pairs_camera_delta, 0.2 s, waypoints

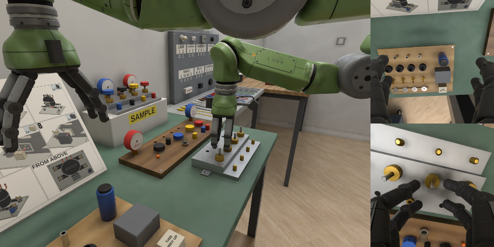R 112 54 652, 0 93 36, -29 34 -90, 34, tips 19 -25 147, 18 25 147, -18 24 147, -18 -24 146. L -214 3 363, 0 94 35, 59 -29 76, 126, tips 18 74 147, 18 -74 147, -18 -74 147, -18 74 147. Base. Camera 323, 0 -94 -35

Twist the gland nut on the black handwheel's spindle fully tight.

R: position x=+0 y=+10 z=+3 rotation rx=-0.4 ry=+0.1 rz=-0.4 grip=-1 thumb thumb_x=+0 thumb_y=+1 thumb_z=+0 index index_x=+0 index_y=-2 index_z=+0 middle middle_x=+0 middle_y=-1 middle_z=+0 ring ring_x=+0 ring_y=+0 ring_z=+0 | L: rotation rx=+0.0 ry=+0.0 rz=+0.1 | base forward=+0 left=+0 turn_left=+0.0
